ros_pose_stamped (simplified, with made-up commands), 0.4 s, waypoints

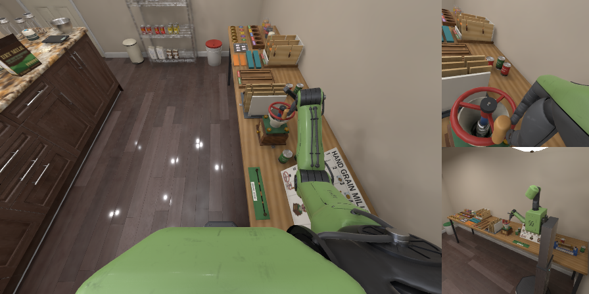R 646 -342 283, 21 15 -97, 65 -76 3, 3, tips 14 32 123, 16 56 124, 6 45 63, -10 43 56. Base. Head 0 58. Camera 118 0 803, 53 0 -85, 0 -100 0
pose: {position: {x: 0.6455, y: -0.3418, z: 0.2832}, orientation: {x: -0.929, y: -0.347, z: -0.126, w: 0.031}}
gripper: {position: 0.0030}
thumb: {thumb_x: 0.0137, thumb_y: 0.0325, thumb_z: 0.1230}
index: {index_x: 0.0162, index_y: 0.0561, index_z: 0.1241}
middle: {middle_x: 0.0064, middle_y: 0.0449, middle_z: 0.0630}
ring: {ring_x: -0.0098, ring_y: 0.0429, ring_z: 0.0561}
base: {forward: 0.0000, left: 0.0000, turn_left: 0.000}
head: {pan: 0.000, tilt: 1.011}

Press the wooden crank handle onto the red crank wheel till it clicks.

pose: {position: {x: 0.6475, y: -0.3415, z: 0.2817}, orientation: {x: -0.928, y: -0.351, z: -0.125, w: 0.030}}
gripper: {position: 0.0086}
thumb: {thumb_x: 0.0137, thumb_y: 0.0278, thumb_z: 0.1231}
index: {index_x: 0.0165, index_y: 0.0599, index_z: 0.1238}
middle: {middle_x: 0.0063, middle_y: 0.0451, middle_z: 0.0624}
ring: {ring_x: -0.0099, ring_y: 0.0441, ring_z: 0.0556}
base: {forward: -0.0001, left: 0.0000, turn_left: 0.000}
